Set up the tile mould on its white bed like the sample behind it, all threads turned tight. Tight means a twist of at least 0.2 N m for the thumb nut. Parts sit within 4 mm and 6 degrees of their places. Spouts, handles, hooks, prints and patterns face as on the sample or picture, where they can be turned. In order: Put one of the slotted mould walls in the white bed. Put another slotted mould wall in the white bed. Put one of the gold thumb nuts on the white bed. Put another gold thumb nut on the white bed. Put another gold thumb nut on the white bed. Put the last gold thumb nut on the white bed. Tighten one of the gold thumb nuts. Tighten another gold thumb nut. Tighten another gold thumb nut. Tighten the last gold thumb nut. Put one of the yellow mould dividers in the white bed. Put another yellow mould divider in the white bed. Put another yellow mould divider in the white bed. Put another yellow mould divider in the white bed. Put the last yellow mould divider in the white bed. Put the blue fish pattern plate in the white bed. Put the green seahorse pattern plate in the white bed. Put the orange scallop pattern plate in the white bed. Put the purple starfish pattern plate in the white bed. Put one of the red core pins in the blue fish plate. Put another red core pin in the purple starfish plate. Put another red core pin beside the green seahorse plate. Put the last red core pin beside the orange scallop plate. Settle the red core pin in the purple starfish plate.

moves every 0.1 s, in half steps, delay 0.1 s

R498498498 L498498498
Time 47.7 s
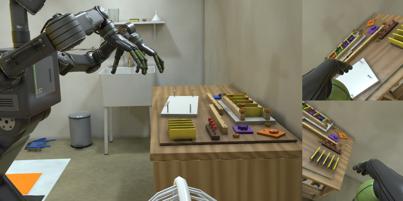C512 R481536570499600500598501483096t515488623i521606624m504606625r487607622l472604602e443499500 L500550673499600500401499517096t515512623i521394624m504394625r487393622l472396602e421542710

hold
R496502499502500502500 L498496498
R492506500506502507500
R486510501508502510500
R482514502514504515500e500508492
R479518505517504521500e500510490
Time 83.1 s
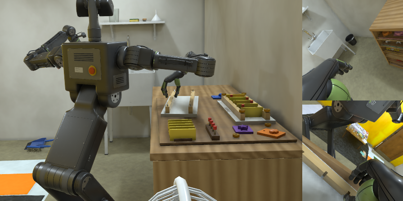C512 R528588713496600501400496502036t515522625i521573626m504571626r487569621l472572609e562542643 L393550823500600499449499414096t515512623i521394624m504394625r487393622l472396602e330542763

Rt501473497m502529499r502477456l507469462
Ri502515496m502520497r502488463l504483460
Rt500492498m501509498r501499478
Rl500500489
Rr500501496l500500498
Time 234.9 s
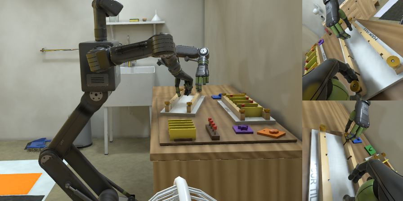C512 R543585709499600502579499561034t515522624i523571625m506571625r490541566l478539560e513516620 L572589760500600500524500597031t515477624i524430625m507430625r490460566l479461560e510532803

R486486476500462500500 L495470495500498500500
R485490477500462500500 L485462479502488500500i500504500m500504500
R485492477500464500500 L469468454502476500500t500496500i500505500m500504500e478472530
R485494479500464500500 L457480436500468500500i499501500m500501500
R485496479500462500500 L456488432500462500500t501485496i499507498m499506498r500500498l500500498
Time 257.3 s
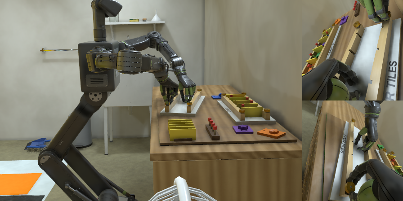C512 R520589673500600501559499581014t505534622i524562624m507564625r490543556l478542551e482529581 L548598721501600501451500587016t515469624i524438625m506438625r490460566l479461559e507517804

Rt519526490
Rm500489495 Lt503494499i499500500
Rt518524490i496485494m500491496 L497526503i499499500
Rt518523491m500492496
Rt518522491
Rt510511497i498492497m500496498
Rt499500500i500499500m501500500
Rt500498500i500502500m500502500
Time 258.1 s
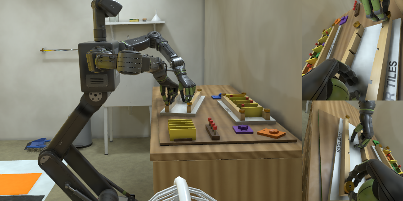C512 R521589672501600501563499577013t507533622i525563625m505560624r490543556l478542551e482530581 L548598721501600501451499587017t515469624i523438625m506438625r490460566l479461559e507517804

Rt500496500i500504500m500504500 Lt504493499
Rt504492500i500507500m500507500r500499502l500499501
Rt507491501i499507500m501508501r501497503l501497503 Li501499500
Rt507494501i499503500m501508501r500498506l500499504 Li501499501
R502492500t505497502m501503501r500499504l501499503 Lt504493500
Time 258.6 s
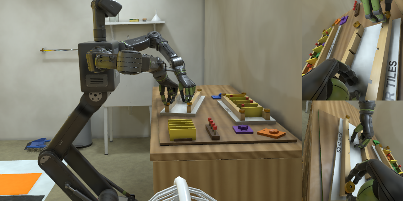C512 R520589673500600501564499577031t511525623i525571625m506569624r490541558l478540553e482529581 L548598721501600501451500587016t515469624i524438625m506438625r490460566l479461559e507517804

R502480500i499499500l501499506
R515470495r500501504
R539466489500502502500t501500500e503476503
R564472484r500500502 Li500499500
R582486480498502502500r500500502
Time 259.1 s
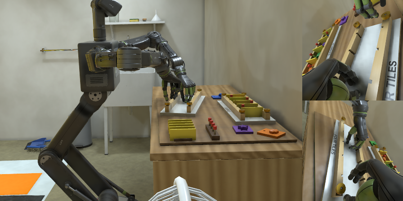C512 R526582671500600501564499577033t515523624i524570625m506571625r490541564l479539559e482526582 L548597721501600501451500587016t515468625i524438626m506438625r490460566l479461559e507517804

R583498479 Lt504494498
R578502480500502500500r500499501
R562506484 Li500501499
R542510488500502500500
R525510492
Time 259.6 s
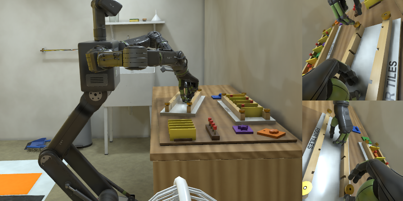C512 R545582666499600501565500576033t515523624i524570625m506571625r490540566l479539559e487526585 L548598721501600501451500587017t515469624i524438625m506438625r490460566l479461559e507517804

hold
hold
Lt503494499
hold
hold
R502510498500500498500
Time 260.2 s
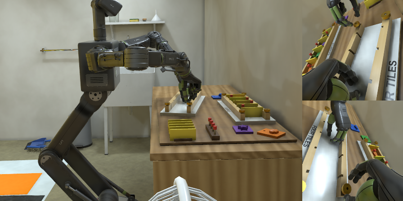C512 R547583666499600500566500575033t515523624i524570625m506571625r490540566l479539559e488526586 L548598721501600501451499587016t515468624i524438625m506438625r490460566l479461559e507517804

R502520498
R502524500
R503520503
R502512526e520494516
R507504550
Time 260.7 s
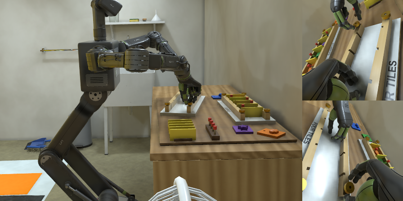C512 R547587666500600500566500575033t515523624i524570625m506571625r490540566l479539559e489528586 L548598721501600501451499587016t515468624i524438625m506438625r490460566l479461559e507517804

R526500554 Lt504494500
R546498541
R552498511t498507499
R542500478t496506499
R512500454t499502500
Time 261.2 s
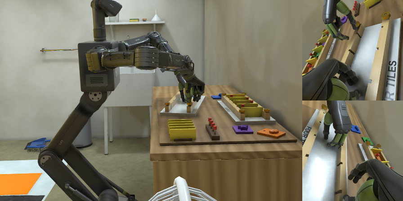C512 R554588676500600500566500575034t516522624i524570625m506571625r490540566l479539559e498527594 L548598721501600501451500587015t515468625i524438625m506438625r490460566l479461559e507517804

R482500447t500499500 Lt503495499
R459500462
R448502489
R462500523t504495501e498492498
R486498548t506498501e522488518 Lt503494499
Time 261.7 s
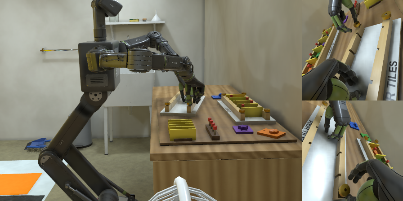C512 R550588666500600500566500575033t511523624i524570625m506571625r490540566l479539559e490529587 L548598721501600502451499587017t515469625i524438625m506438625r490460566l479461559e507517804

R520498553
R545500543t503506500
R552500511t499509499
R542500478t497508499
R511500457t498503499
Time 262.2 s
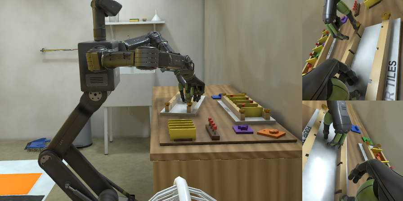C512 R555588675500600500566500575034t517522625i524570625m506571625r490540566l479539559e498528594 L548598721501600501451499587015t516468624i524438625m506438625r490460566l479461559e507517804

R482500449t498500500
R459500464
R448502489t500494501
R460502521t503493501e495494495
R484500549t506497501e522492518
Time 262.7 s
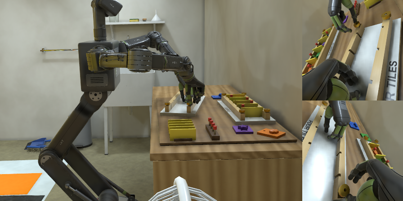C512 R549588667500600500566500575034t511522624i524570625m506571625r490540566l479539559e491528588 L548598721501600502451499587017t515469624i524438625m506438625r490460566l479461559e507516804

R520498553e541490536
R545500543t504506500
R552498513t500509499
R543500480t497508499
R513500456t497503499
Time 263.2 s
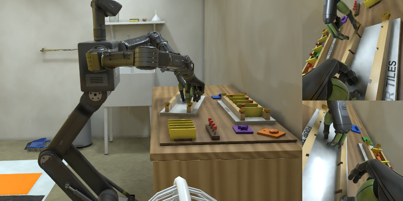C512 R554588676500600500566500575036t518520625i524570625m506571625r490540566l479539559e498527594 L548598721501600501451499587015t515468624i524438625m506438625r490460566l479461559e507517804

R482500447t498501500
R459500462
R448502489t500495501
R460502523t503494501
R484500549t506497501
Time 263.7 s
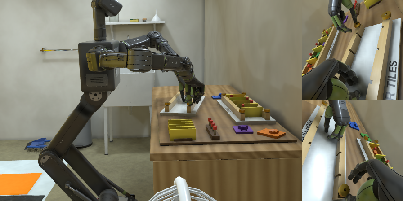C512 R550588666500600500566500575032t510524624i524570625m506571625r490540566l479539559e490528587 L548598721501600501451499587017t515469624i524438625m506438625r490460566l479461559e507517804

R520498553e541494536
R545500543t504505500e544490541
R552500513t500509499
R543498480t496508499
R513500456t497504499
